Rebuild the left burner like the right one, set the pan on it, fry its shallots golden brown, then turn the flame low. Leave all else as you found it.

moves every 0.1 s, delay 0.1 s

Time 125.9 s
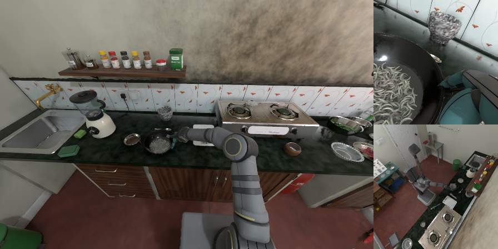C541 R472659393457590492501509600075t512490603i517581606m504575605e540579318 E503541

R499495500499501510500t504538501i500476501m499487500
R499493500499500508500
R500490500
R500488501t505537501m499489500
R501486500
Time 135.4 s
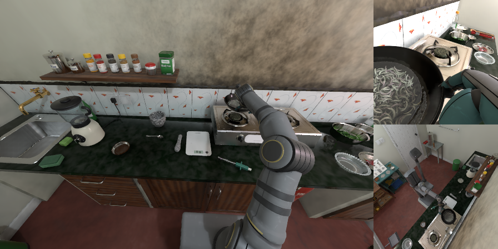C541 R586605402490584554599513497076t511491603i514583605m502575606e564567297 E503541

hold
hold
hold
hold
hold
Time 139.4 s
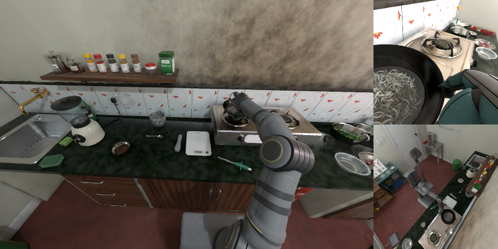C541 R585616402490584553599513497078t512489603i514583605m502576606e564567297 E503541

Rt501500500i501501500m500501500
Rt501500500i501501500m500502500
Rt501497499i501504499m500507500
Rt501493496i503510495m500519496
Rt501488492i504516490m501522492
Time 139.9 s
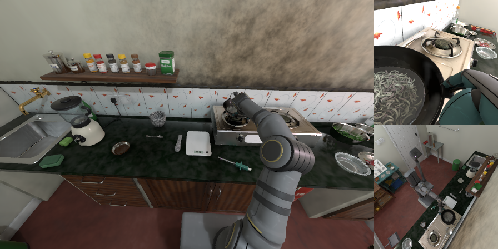C541 R585616402490584553599514496081t512485602i513590603m502583606e564567297 E503541

Rt500486490i505517488m501516492
R501500500t497490491i502509494m501507495
Rt499494494i501499501
Rt498498496
Rt499500499
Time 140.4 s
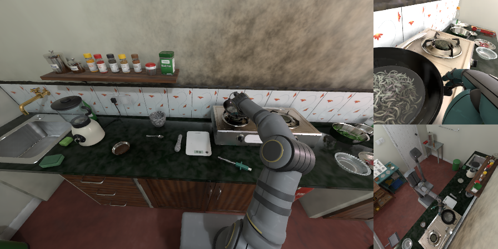C541 R585615402491584554599513497081t512469590i518604595m503602598e564567297 E503541

Rt499502500
Rt500503501
Rt500502501
hold
hold
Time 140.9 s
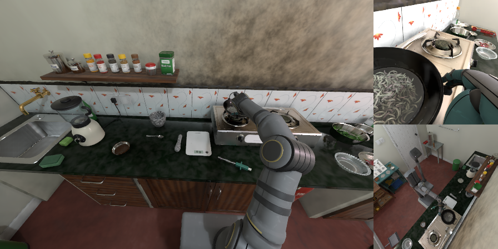C541 R585615402491584554599513497081t512471590i518602596m503602598e564567297 E503541

Rt500500499
Rt500499499
hold
Rt500498499
Rt500498499
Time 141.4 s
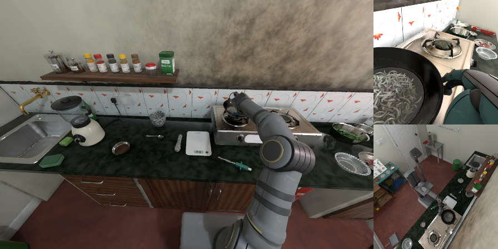C541 R585615402491584554599513497081t512470589i518602596m503602598e564567297 E503541

hold
hold
hold
hold
Rt499500499
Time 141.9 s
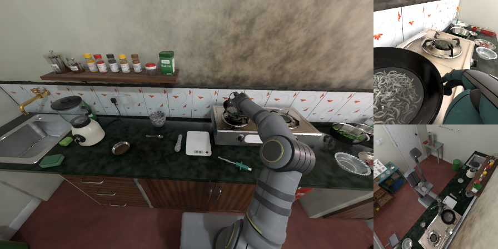C541 R585615402490584554599513497081t512469588i518602596m503602598e564567297 E503541

hold
hold
hold
hold
Rt501500499
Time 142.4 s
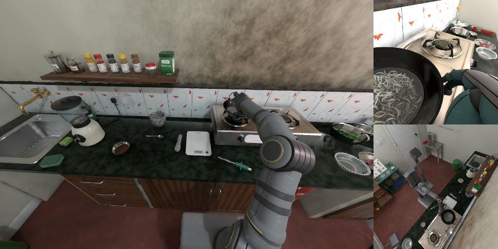C541 R585615402490584554599513497081t511469588i518602596m503602598e564567297 E503541

hold
Rt501499499
hold
hold
Rt501499499
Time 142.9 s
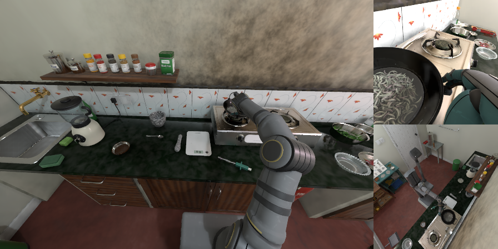C541 R585615402490584554599513497081t511469588i518602596m503602598e564567297 E503541

hold
hold
hold
hold
hold
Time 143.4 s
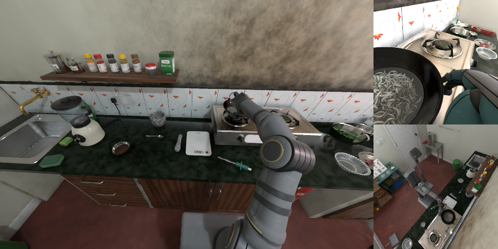C541 R585615402490584554599513497081t512469588i518602596m503602598e564567297 E503541

hold
hold
hold
hold
hold
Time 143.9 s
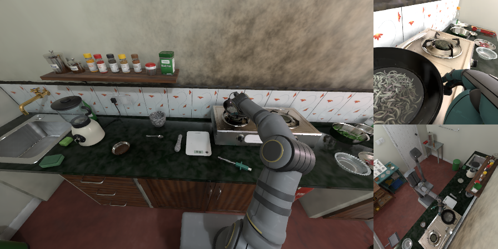C541 R585615402490584554599513497081t512469588i518602596m503602598e564567297 E503541

hold
hold
hold
hold
hold
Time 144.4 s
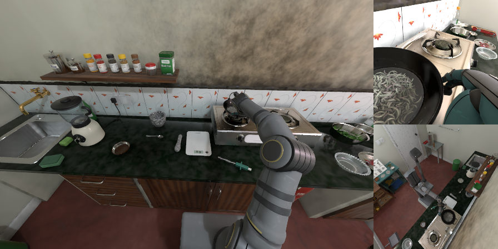C541 R585615402490584554599513497081t512469588i518602596m503602598e564567297 E503541

R501501500
hold
hold
Rt500499499
hold
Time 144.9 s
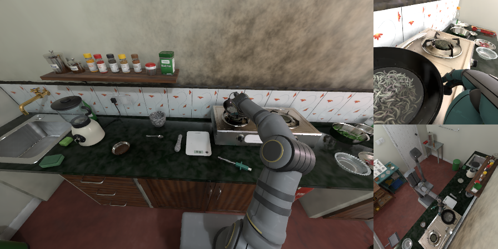C541 R586616402490584554599513497081t512469588i518602596m503602598e564567297 E503541

Rt499499500
hold
R501499500
R501496498t499500499
R501490494
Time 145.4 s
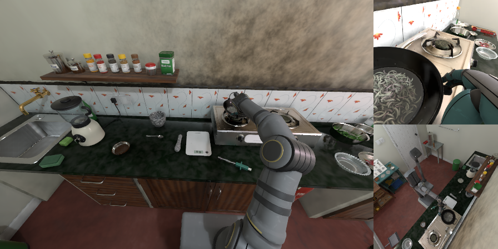C541 R586616402490584554599513497081t511469589i518602596m503602598e564567297 E503541

R502483489t498500498
R502476485t501503503i500499501
R503472483t503504505
R502470482t503506506i500498501m500498501
R500470483500500500500
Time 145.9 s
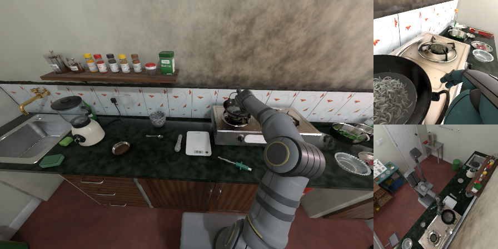C541 R586608397490584554599513497081t512472592i518601597m503602598e563563293 E503541

R498470484t500504503i500496502m500496503
R495471485t500503502
R493471486t500506504i500497502m500495503e495491486
R491471487t500505504i500498502e495492487
R491472487t500507504i500498502m500495503
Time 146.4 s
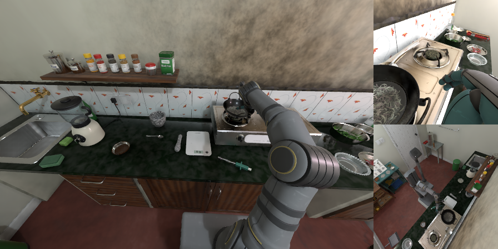C541 R585596391491583554599513497081t513479597i518597599m503597601e561558286 E503541

R490473488t500503502i500496503m500496503
R491476490t500502501i500495503m500496502
R493481492t500501501i500495503
R495487495t500503502
Rt500504502
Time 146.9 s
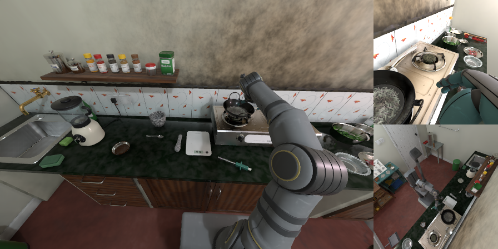C541 R581587387491584554599513497081t513484601i518591603m504591604e558556282 E503541

hold
hold
hold
R501502499500498499500
R502504497500495498500
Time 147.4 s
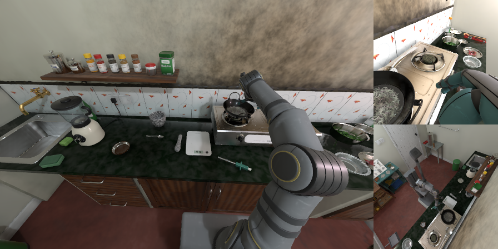C541 R581586386491584554599513497081t513488602i518590604m504591604e558555282 E503541

R503509494500489496500
R503513491499484495500t500501500i500499500m500501500
R504516489499480494500t500501501m500499501
R504518487499478493500
R505520487499477493500i500501500
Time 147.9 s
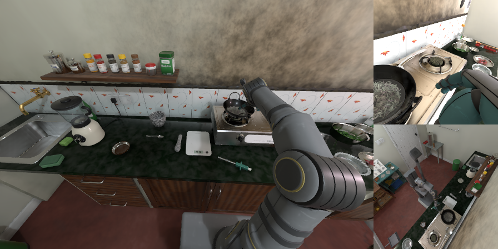C541 R581590383486585551599507515081t513488603i518589604m504591605e556553276 E503541

R505520487498476493500t500501500m500499500
R505520487498476493500
R505520487499476493500i500499500
R505520487499477493500
R504520487499477493500t500501500i500499500m500499500
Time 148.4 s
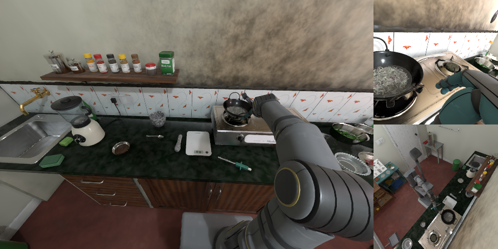C541 R583598378479587544589499546081t513489603i518589604m504590605e551550268 E503541

R505520487499477492500
R505520487499476492500
R505520487499476492500t500501501
R505519488499476492500
R504519488499476493500
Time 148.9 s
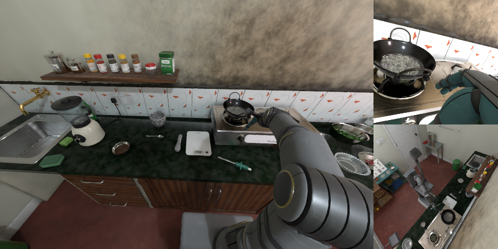C541 R584606372475590535569491571081t513491603i518588604m504589605e548550266 E503541

R504519488499476493500
R504520488498476493500e519502497
R504520488499476492500m500499500e523503496
R504520487499476492500t500503501i500501499m500498500e526505494
R504519487499476492500t500508502i500498500m500497500
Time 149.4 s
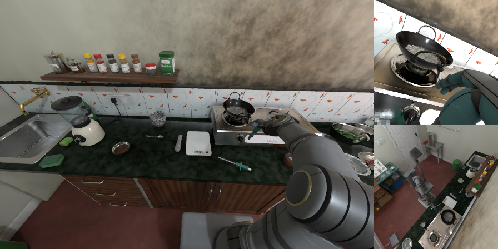C541 R586614367474593525542487590081t513491604i518588604m504588605e553550265 E503541

R503519487499476493500t500501500i500499501m500499500
R503520488499476493500t500498499m500501500
R503520488499476493500t500496499
R503520487499476493500m500500501
R503520487499477493500i500499500
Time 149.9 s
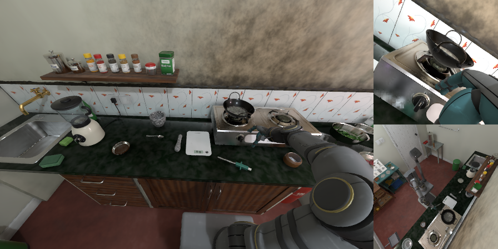C541 R587622362477596516509485599081t513492604i518588605m504588605e565553263 E503541

R503520487498477493500m500499500
R504520487498477492500
R503520488498476492500t500501500
R503520488499476492500
R503520487499476493500
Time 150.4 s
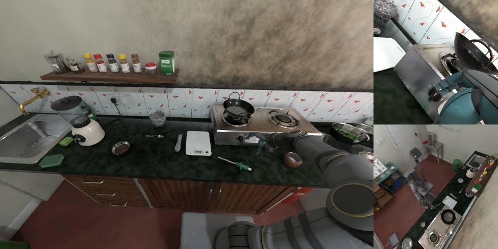C541 R588630356484598508476488596081t513492604i518587605m504587605e574557262 E503541

R503521487499476493500
R503520487498476493500i500499500m500499500
R502520487498476493500
R502520487498477493500
R502519487499478493500
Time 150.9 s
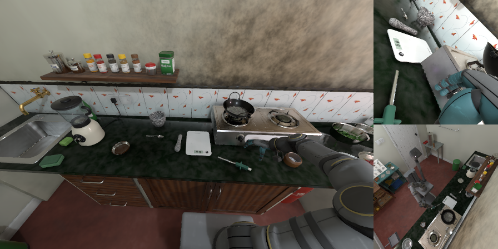C541 R590638351492600502445493583081t513492604i518586605m504586605e582562263 E503541

R502518488499479493500t500501501
R502515491499483494500
R502511494499487496500
R501506496
hold
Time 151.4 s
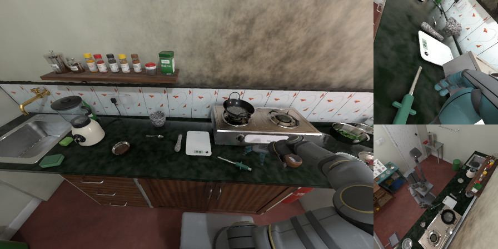C541 R591645346499600500426499567080t513493604i518586605m504586605e586566265 E503541

hold
hold
hold
Rm500499500
Rt500499500i499501500m500488499
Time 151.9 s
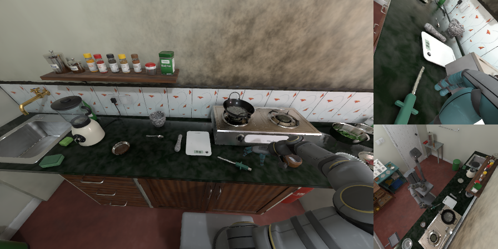C541 R591645346500600500425500566080t513493604i518586605m504586605e586566265 E503541

Rt500497499i497502499m500467488
R500500501t500496499i496503499m501457470
Ri496502499m502467461
hold
hold
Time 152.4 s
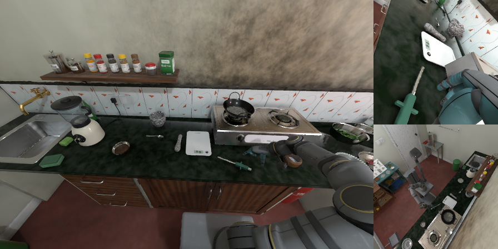C541 R591645346500600500425500566061t513490603i513589604m505539571e586566265 E503541

Rm500499495
hold
R500502501m500500499
R499507502
R499516503t500502501i500498501
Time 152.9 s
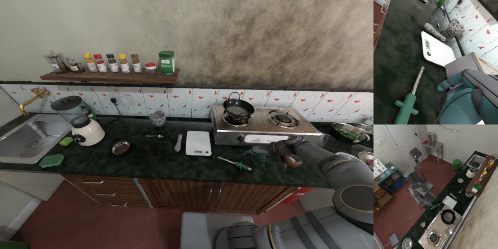C541 R591645346500600500425500566060t513490603i513589604m505537562e586566265 E503541

R498531506500499500500
R498542507i500498501
R498548508
R499546507500499499500t500501500
R499539505
